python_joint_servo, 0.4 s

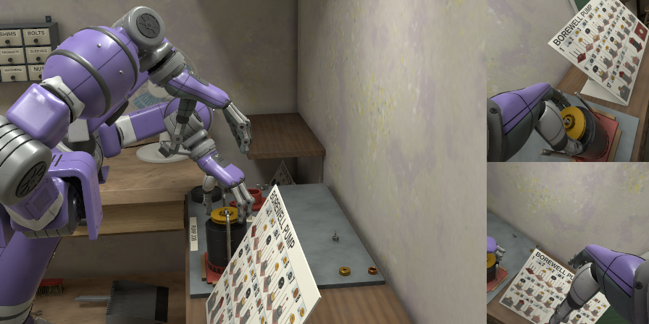R joints 35 121 50 115 117 -88 46, 378 -243 393, 0 0 -100, 100 0 0, 96, tips 15 -12 123, 21 106 124, 4 106 125, -13 107 122. L joints 131 39 -80 135 70 -81 64, 419 14 151, 2 2 -100, -84 55 0, 69, tips 15 -4 124, 24 -87 125, 7 -88 125, -10 -43 56. Torso joints 306. Base. Camera 344 -1233 707, 9 94 -33, 99 -10 -3
right.servo_j([0.615, 2.117, 0.878, 2.003, 2.036, -1.538, 0.806])
right.gripper.move(0.096)
right.move_thumb(0.015, -0.012, 0.123)
right.move_index(0.021, 0.106, 0.124)
right.move_middle(0.004, 0.106, 0.125)
right.move_ring(-0.013, 0.107, 0.122)
left.servo_j([2.290, 0.682, -1.400, 2.358, 1.220, -1.409, 1.126])
left.gripper.move(0.069)
left.move_thumb(0.015, -0.004, 0.124)
left.move_index(0.024, -0.087, 0.125)
left.move_middle(0.007, -0.088, 0.125)
left.move_ring(-0.010, -0.043, 0.056)
torso.move(0.306)
base.move(0.000, 0.000, 0.000)

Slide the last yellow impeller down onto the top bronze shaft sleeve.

left.gripper.move(0.074)
left.move_thumb(0.015, -0.002, 0.124)
left.move_index(0.024, -0.091, 0.125)
left.move_middle(0.007, -0.092, 0.125)
left.move_ring(-0.010, -0.040, 0.064)
